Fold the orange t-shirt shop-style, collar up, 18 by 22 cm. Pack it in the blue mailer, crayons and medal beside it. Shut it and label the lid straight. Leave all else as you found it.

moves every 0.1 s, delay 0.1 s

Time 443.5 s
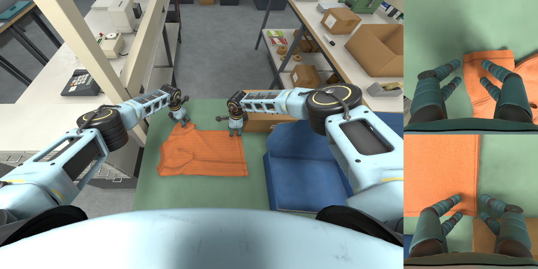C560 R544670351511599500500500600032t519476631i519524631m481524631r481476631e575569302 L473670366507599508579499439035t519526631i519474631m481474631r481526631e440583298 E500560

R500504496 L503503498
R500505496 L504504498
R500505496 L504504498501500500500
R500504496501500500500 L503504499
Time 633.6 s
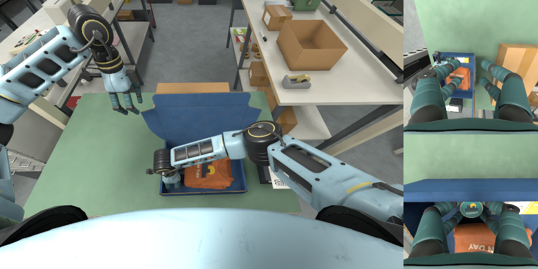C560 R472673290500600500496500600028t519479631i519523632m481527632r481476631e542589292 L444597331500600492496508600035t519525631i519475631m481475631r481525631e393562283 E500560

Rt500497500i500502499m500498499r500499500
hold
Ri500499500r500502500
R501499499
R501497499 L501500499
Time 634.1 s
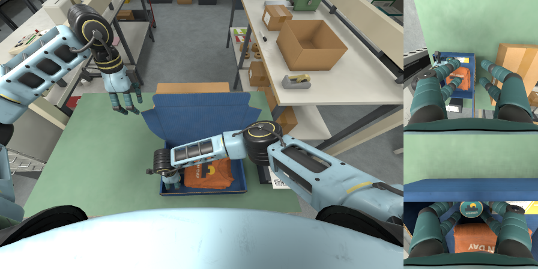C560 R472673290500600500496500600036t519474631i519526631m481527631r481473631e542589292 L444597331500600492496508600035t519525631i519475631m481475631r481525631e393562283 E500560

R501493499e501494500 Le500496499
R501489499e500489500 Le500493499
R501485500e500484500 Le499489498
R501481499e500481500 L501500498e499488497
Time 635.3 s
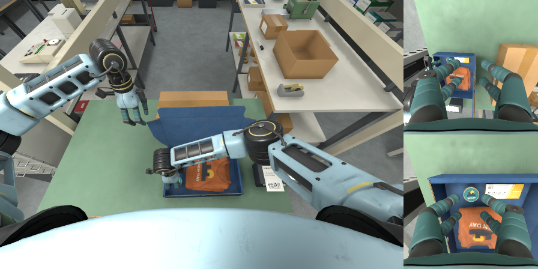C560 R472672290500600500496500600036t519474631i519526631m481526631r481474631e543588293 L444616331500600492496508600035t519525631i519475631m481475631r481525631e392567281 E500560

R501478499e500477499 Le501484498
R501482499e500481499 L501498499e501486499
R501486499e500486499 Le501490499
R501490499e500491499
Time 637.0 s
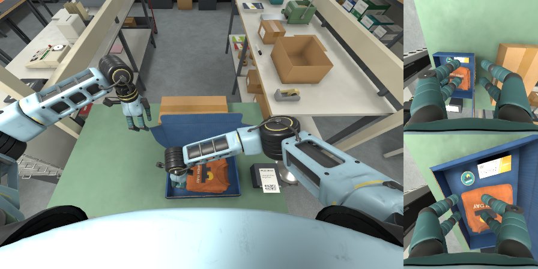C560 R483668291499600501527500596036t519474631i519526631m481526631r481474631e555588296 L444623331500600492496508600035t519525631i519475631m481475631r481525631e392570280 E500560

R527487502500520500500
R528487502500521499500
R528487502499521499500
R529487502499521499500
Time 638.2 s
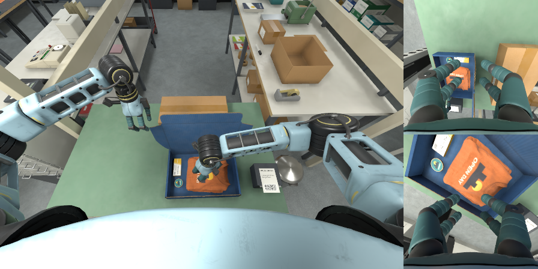C560 R510655295500600501583500555036t519474631i519526631m481526631r481474631e585583294 L444623331500600492496508600035t519525631i519475631m481475631r481525631e392570280 E500560

R536481506500524500500
R537480506500524500500
R537479507500524500500
R537479508500525499500
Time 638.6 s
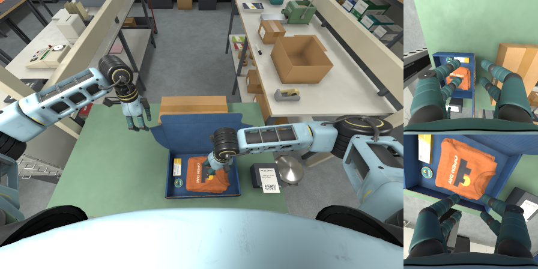C560 R521648297499600501595500531036t519474631i519526631m481526631r481474631e596579290 L444623331500600492496508600035t519525631i519475631m481475631r481525631e392570280 E500560

R537479508500525499500
R536479509500525499500
R535480509500525500500
R534481510500525500500
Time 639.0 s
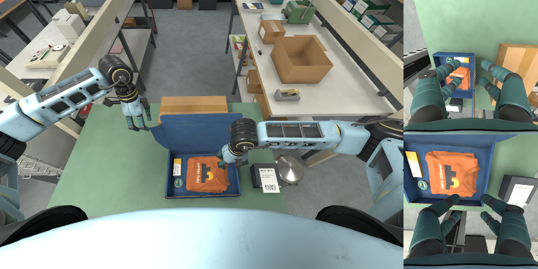C560 R532642300500600501600500504036t519474631i519526631m481526631r481474631e606574284 L444623331500600492496508600035t519525631i519475631m481475631r481525631e392570280 E500560

R531482510499525500500
R529482511499526500500
R527483511500526499500
R526484511500526499500
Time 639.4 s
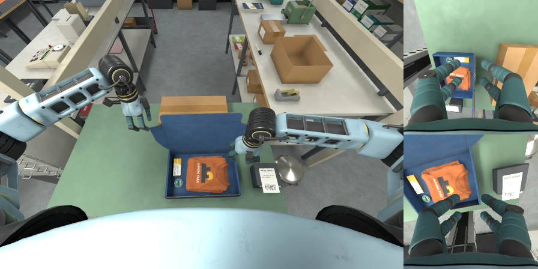C560 R542636304500600500597500475036t519474631i519526631m481526631r481474631e613570278 L444623331500600492496508600035t519525631i519475631m481475631r481525631e392570280 E500560

R525485512500526499500
R525485513499526500500
R524485515499527500500
R524485516499527500500
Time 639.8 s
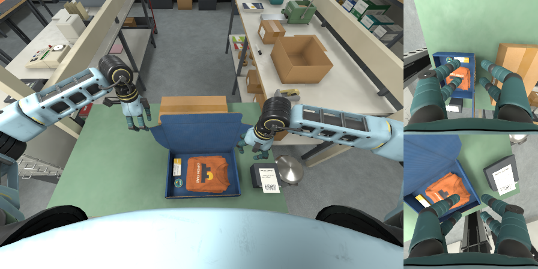C560 R549632308500600500588500452036t519474631i519526631m481526631r481474631e617568275 L444623331500600492496508600035t519525631i519475631m481475631r481525631e392570280 E500560

R522486516499526499500
R520487517499526499500
R517488517499525499500
R515489518499525499500
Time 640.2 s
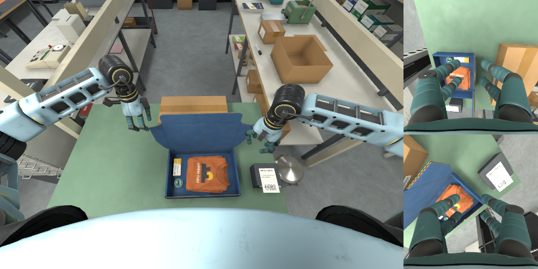C560 R556627314500600498567498426036t519474631i519526631m481526631r481474631e619565272 L444623331500600492496508600035t519525631i519475631m481475631r481525631e392570280 E500560

R512491518499523499500
R508493518499522499500
R505495518499521499500
R502496518499520499500
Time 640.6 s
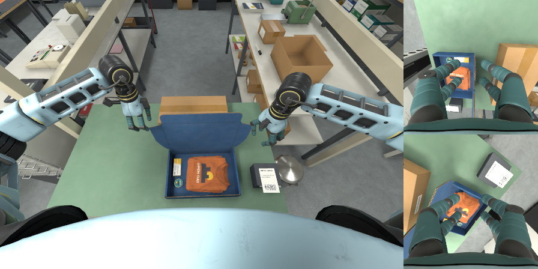C560 R560625320501600497547497412036t519474631i519526631m481526631r481474631e618564273 L444623331500600492496508600035t519525631i519475631m481475631r481525631e392570280 E500560

R500497518499519499500
R500497519498518499500
R499497519498517499500
R499497520498516499500
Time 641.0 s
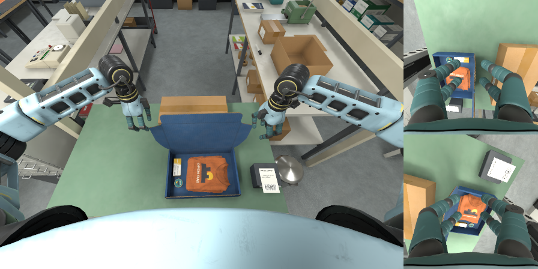C560 R560624326501600494528494404036t519474631i519526631m481526631r481474631e615565277 L444623331500600492496508600035t519525631i519475631m481475631r481525631e392570280 E500560

R499498520499515499500
R498498520499514499500
R498498520499514499500
R497499520499513499500
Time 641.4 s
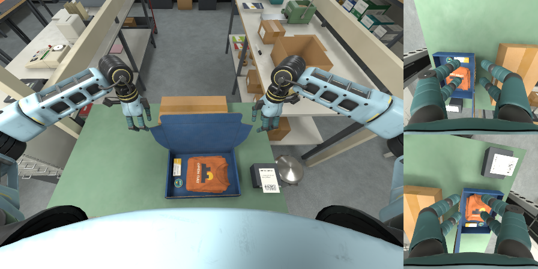C560 R559623333501600492512492401036t519474631i519526631m481526631r481474631e612566282 L444623331500600492496508600035t519525631i519475631m481475631r481525631e392570280 E500560

R498499514499509499500
hold
hold
hold
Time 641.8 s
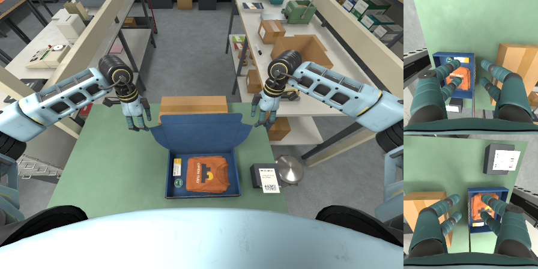C560 R559623337501600491504491401036t519474631i519526631m481526631r481474631e609566284 L444623331500600492496508600035t519525631i519475631m481475631r481525631e392570279 E500560

hold
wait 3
R499500499
hold
hold
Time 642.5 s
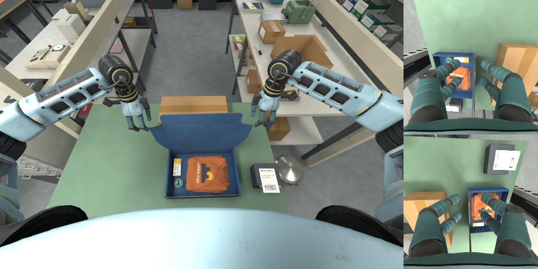C560 R559623337501600491504491400036t519474631i519526631m481526631r481474631e609566284 L444623331500600492496508600035t519525631i519475631m481475631r481525631e392570279 E500560

hold
R499504499501500501500t500505500i500495500m500495500r500505500 L500504501501500500500t500495500i500505500m500505500r500495500
R498508500502500501500 L500508503
R498513500503500501500t500505500i500495500r500505500 L500512505502500500500i500505500
R498515501503500501500t500501500 L500515505502501500500t500497500i500506499m500505499r500495499
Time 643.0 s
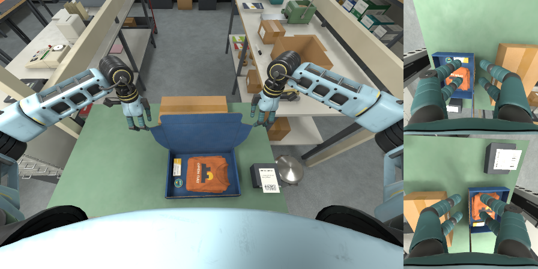C560 R558624337500600492504492400029t519477631i519523631m481524631r481477631e609567284 L444624332500600493496507600028t519522631i519477631m481478631r481522631e392570280 E500560

R499517500503500500500t500505498i500491497m500492498r500509497 L500517503t499500500i500501500m500501500r500499500
R500518499t500502499i500496499m500497499r500503499 L500519501502500500500t500500501
R500519498t500506499i500491498m500492498r500508498 L501519499t500501500
R500518498t500498501i500504501m500502501r500497501 L501519498
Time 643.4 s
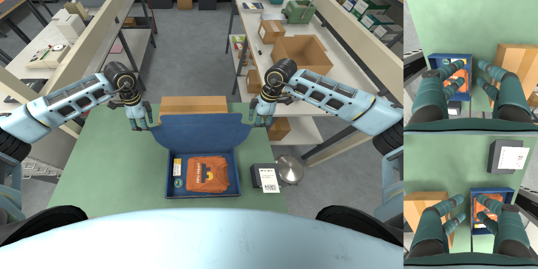C560 R558631337500600495504495400018t519482630i519516630m481518630r481483630e609569283 L444631333500600494497506600024t518520631i519480631m481480631r481519631e393573279 E500560

R500517498 L500517497
R500515498 L500515497
R500510498r500497501 L500510498
R500505498
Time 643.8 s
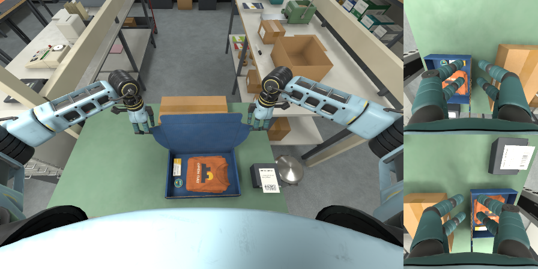C560 R558636337500600495504495400023t519480631i519519631m481519631r481481630e609571283 L444636333500600495496505600024t519521631i519480631m481480631r481520631e393574279 E500560

L500502499t500499500
hold
hold
hold
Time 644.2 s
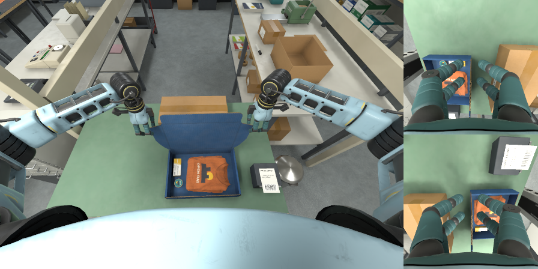C560 R558637337500600495504495400024t519480631i519520631m481520631r481480631e609571283 L444637333500600495496505600023t519520631i519480631m481480631r481520631e393575279 E500560

hold
hold
hold
L499499499
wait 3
Rt500504500i500496500m500496500r500505500 Lt500496500i500505500m500505500r500495500
R500500499
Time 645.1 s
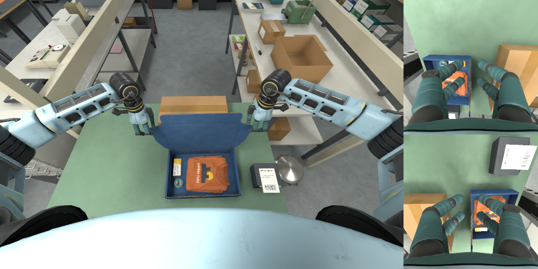C560 R558637337500600495504495400023t519480631i519520631m481519631r481481631e609571283 L444637333500600495496505600022t519519631i519481631m481481631r481519631e393574279 E500560

Rt500504500i500496500m500496500r500505500 L501499498t500496500i500505500
Rt500504500i500496500m500496500r500505500 Lt500496500i500505500m500505500r500495500
Rt500504500i500496500m500496500r500505500 Lt500496500i500505500m500505500r500495500
Rt500504500i500496500m500496500r500505500 L500500499t500496500i500505500r500495500
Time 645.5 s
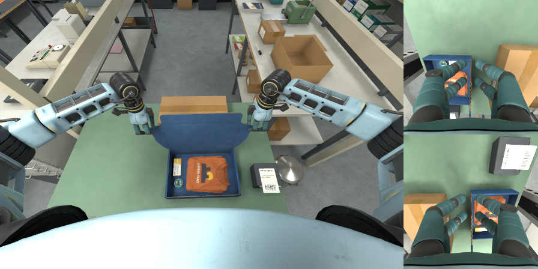C560 R558637337500600495504495400013t519486631i519515631m481514631r481487631e609571283 L444637333500600495496505600011t519514631i519487631m481487631r481513631e393574279 E500560

Rt499504500i500496500m500496500r500505500 Lt500495500i500505500m500505500r500495500
Rt499504500i500496500m500496500r500505500 Lt500496500i500505500m500505500r500495500
Rt500504500i500496500m500496500r500505500 Lt500495500i500505500m500505500r500495500
Rt500504500i500496500m500496500r500505500 Lt500495500i500505500m500505500r500495500
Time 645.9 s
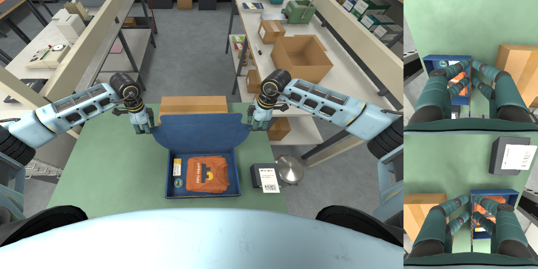C560 R558637337500600495504495400004t518490631i519510631m481510631r481492631e609571283 L444637333500600495496505600000t519508631i519492631m481491631r481508631e393575279 E500560

Rt500504500i500496500m500501500 Lt500497500i500502500m500501500r500499500
Rt500504500i500496500m500501500r500500499 Lt500498498i500505497m500506497r500494497
R500500499500501500500t500500499i500499500m500498499r500502499 Lt500499498i500505497
R500499498500505500500t500503499i500495498m500492498r500507497 L500500498499496500500r500495497
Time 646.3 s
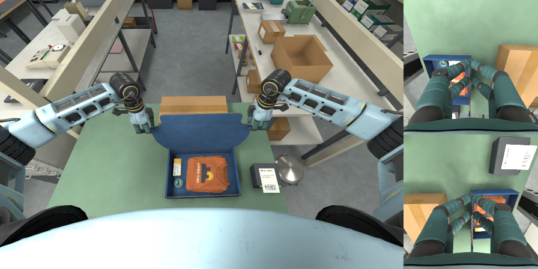C560 R558637337500600495504495400000t518494631i519508631m481511631r481493631e609571283 L444637333500600495496505600000t519507631i519494631m481492631r481507631e393575279 E500560

R500499497500510500500t500506497i500490495m500487495r500512495 L501499497499491500500m500505498
R500499494500516499500t500509496i500487493m500484493r500516492e501497500 L501499495500485500500m500505498r500495498
R500499492500519499500t500502499i500496498m500494497r500506497 L501499493500481501500
R500499491500521499500t500501499i500498499m500495498r500505498 L501499491500479501500
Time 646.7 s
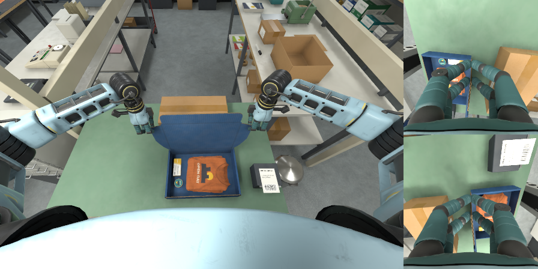C560 R558637336500600495489495401000t518495630i519506630m481509631r481495631e609571282 L444637332501600494483506598000t519508630i519495630m481492631r481508631e393575278 E500560

R499499490500522499500t500500499 L502499489500478501500
R498499489500522499500i500498499 L503499488500478501500
R497499488500522499500 L503499488500478501500
R496499488500522499500 L505498488500478501500
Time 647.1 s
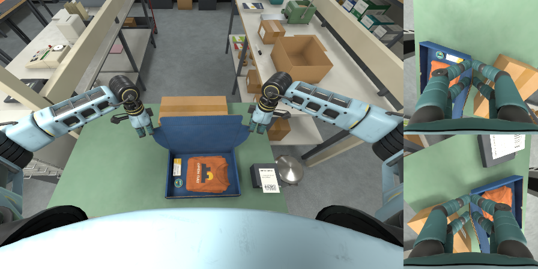C560 R558637334500600495469495405000t518493630i519507630m481510631r481494631e610571282 L445637329500600495463505593000t519508630i519495630m481492631r481508631e392575277 E500560

R495499488500522499500t500502500 L506498488500478501500
R494498487500522499500i500497499 L507499488500478501500
R493498487500522499500 L507499488500478501500
R492499488500522499500 L508499489500479501500
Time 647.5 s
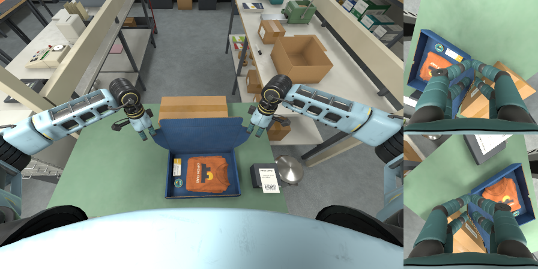C560 R556637330500600495444496417000t518493630i519507630m481509631r481491632e611571280 L446637326500600495439504579000t519508630i519495630m481492631r481510632e391576275 E500560

R492499488499522499500 L509499489500479501500
R491499489499522500500t500502499 L510499490500478501500
R490499490500521500500r500510496 L511499490500478500500
R488499490500520500500 L511499491500479500500
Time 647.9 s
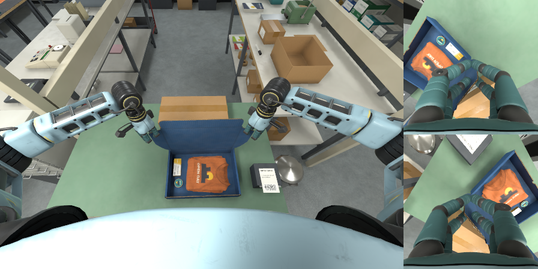C560 R555637327500600495427497431000t518494630i519507630m481508631r481489633e612572279 L448637323500600495423503564000t519508630i519495630m481493631r481513633e391577275 E500560

R488499491500520499500 L512499491500481500500
R487499491500519499500 L512499492500481500500
R488499492500518500500 L513499493500482500500
R490499494500513500500 L510499495500487500500
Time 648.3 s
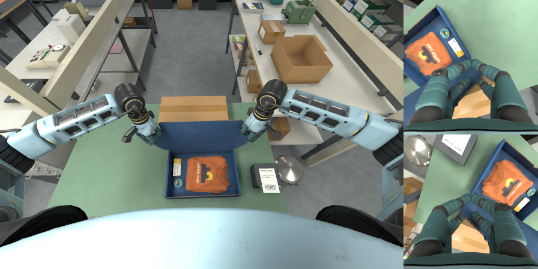C560 R552637324501600495414498449000t518494630i519507630m481507631r481485634e611573279 L451637321500600495411502546000t519508630i519495630m481494630r481516634e391578275 E500560

hold
hold
hold
hold
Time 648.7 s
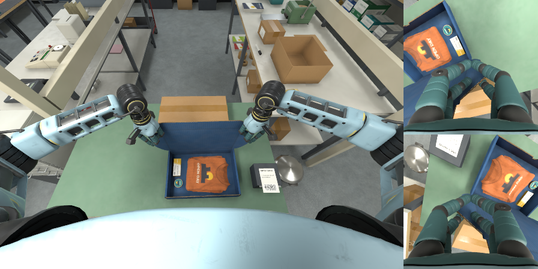C560 R551637324501600495410498457000t518494630i519507630m481507630r481483634e611574280 L452637320500600495407502537000t519508630i519495630m481495630r481518634e392579275 E500560

hold
R497501499501498501500i500498499m500498499r500516495 L502501499i500503499m500502499r500485495
R497503499502498502500t500498500i500501500m500502500r500511496 L502502499502500499500t500501500i500498500m500498500r500489496
R497503499503500502500t500495501i500505501m500505501r500506497 L501503499502498500500t500504501i500494501m500494501r500493497
R498503499503503501500t500493501i500507501m500507501r500503497 L501503499503497500500t500507501i500491501m500491501r500496497
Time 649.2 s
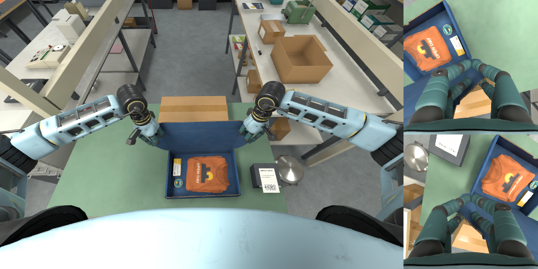C560 R550637324500600496410498457000t518493630i519508631m481507630r481483634e611574280 L453637320500600496407502537000t519508630i519493631m481494630r481519634e392579276 E500560

R499502500503505500500t500493500i500507500m500509500r500502496 L501502500503495500500t500507501m500490501r500496497
R500501500503506500500t500495500i500506500m500508500r500503496 L500501500503494500500t500505500i500494500m500490500r500496496
R500501500503508500500t500495500i500505500m500509500r500501496 L500501500503492500500t500504500i500495500m500490500r500497497
R500500500503509500500t500494500i500506500m500510500r500499497 L500501500503491500500t500505500i500494500m500491500r500499497
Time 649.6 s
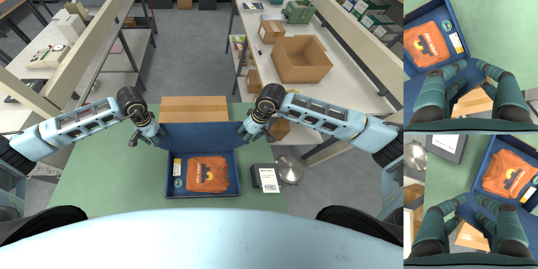C560 R550638324499600500408499462014t518485631i519515631m481516631r481482632e611574279 L453637321500600500405500531014t519515631i519485631m481483631r481519632e392579275 E500560

R500500500503509500500i500505500m500508500 L500500500503491500500i500495500m500492500r500500498
R500500500503510501500t500494500i500506500m500508500r500496499 L500500500503490500500t500506500i500494500m500492499r500503498
R499500500503510501500m500506500r500496500 L502500500503490500500t500504500r500503499
R497500500503510501500t500495500i500505500m500506499r500493500 L503500500503490499500t500505500i500494500m500494499r500506500
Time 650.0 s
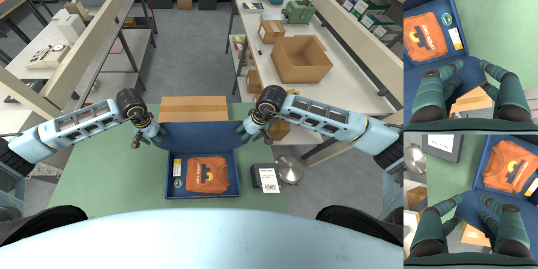C560 R550638325499600504404500471026t518479631i519521631m481526631r481480629e612574278 L453638321500600503402500522026t519521631i519479632m481474631r481520629e391579274 E500560

R496500499503508500500i500504500r500493501 L504500499503492499500r500506501
R495500498503506500500t500495500i500505500m500505499r500491501 L504500499503494500500t500505500i500495500m500495500r500509501
R495500498503504500500m500504500r500492501 L505500498503495500500m500497500r500509501
R495500498503503500500t500495500i500505500m500506500r500490501 L505500498503496500500t500505500i500495500m500495501r500511501
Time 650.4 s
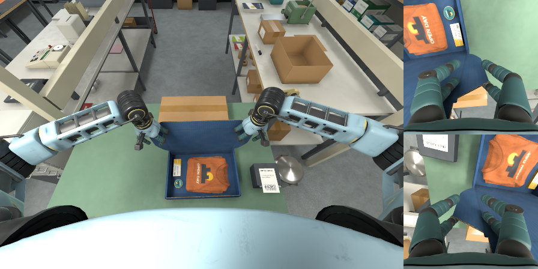C560 R549638325499600507402500480036t518473631i519526631m481531630r481473630e612575277 L454638321501600507401500513037t519526631i519474632m481469630r481526630e391580273 E500560

R496500498503503501500r500491501 L505500498503497500500r500509501
R496500498503503501500t500495500i500505500m500506501r500490501 L504500499503498500500t500505500i500495500m500494501r500510501
R496500498503503501500i500504500m500505501 L504500499503498500500m500495500r500508500
R496500498504502500500t500495500i500506500m500507501r500492500 L504500499503498500500t500505500i500494500m500493500r500509500
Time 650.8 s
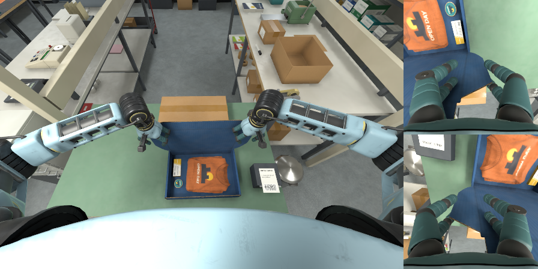C560 R547638325499599510402500483046t518468631i519531631m481535630r481464631e612575277 L455638321500599510401499510046t519531631i519469632m481466631r481535631e392581273 E500560

R496500498 L504500499504498500500
R496501499503502500500t500495500i500506500m500507500r500494500 L504500499504498500500t500505500i500494500m500492500r500507500
R496500498503502500500i500504500 L505501498504498500500
R496500498504502501500t500495500i500505500m500507500r500495500 L505501498t500505500i500495500m500491500r500506500
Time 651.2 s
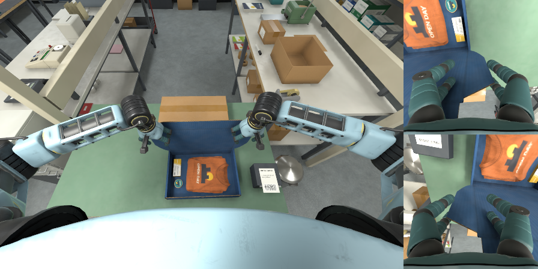C560 R546638325499599514401501484056t518463631i519536631m481540631r481458631e612576277 L457638321500599514400499508057t519536631i519464632m481461631r481542631e392581273 E500560

R496500498504501501500 L505501498503498500500e501499502
R496501498504501501500t500495500i500505500m500507499r500496499 L504500499503498500500t500505500i500495500m500492499r500504500
R495501498503501500500r500498500 L504500499504499499500
R495500499503501500500t500495500i500506500m500508499r500497500 L504500499503499499500t500505500i500494500m500492499r500503500
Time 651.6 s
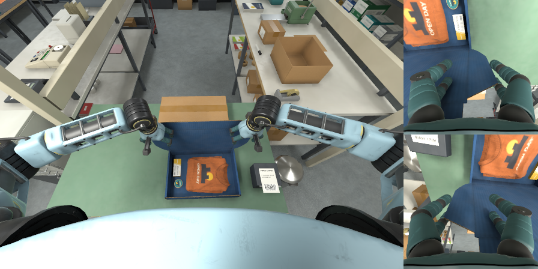C560 R545639325498598518401501486067t518458631i519541631m481545631r481452630e612577277 L458639322500598518400498507067t519542631i519459632m481454631r481549631e392581274 E500560

R495500499 L504500499r500501500
R496500499t500495500i500506500m500507500r500498500 L505500499502499500500t500505500i500494499m500491499r500502500
R496500498501502500500m500506500r500500501 L505500499501499500500r500500501
R496500498t500495500i500505500m500507500r500499501 L505500499t500505500i500495500m500492500r500501501
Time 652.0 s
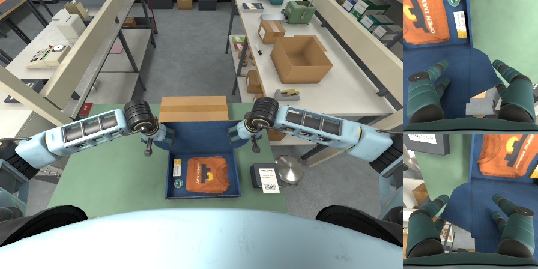C560 R543639325499598520401501487078t518453631i519547631m481551631r481447630e611577277 L459639322500598520400499506078t519547631i519453631m481448630r481554630e393582274 E500560

R495500498r500501501 L505500499500498500500m500494500r500499501
R495499499500502501500r500503501 L504500499m500496500r500497501
R496499498500504501500r500505501e498499504 L504499498500496499500i500499500m500498500r500494501
R496499497500506502500m500501500r500507501 L504499497500493498500m500499500r500493501
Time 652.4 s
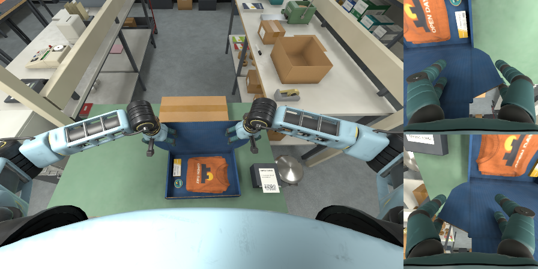C560 R542639324499598520401501488084t518450631i519550631m481554631r481443630e610578278 L460639322499598520400498505085t519550631i519450631m481445631r481557630e393582274 E500560

R496499496500508502500r500508501 L505499496500491498500m500499500r500492501
R496499495500509502500m500500499r500510501 L505499495500491498500m500499500r500491501
R495499494500509502500m500500499r500511501 L505499494501491498500m500500499r500490501
R495499494500509502500r500511501 L506499494501491498500r500488502
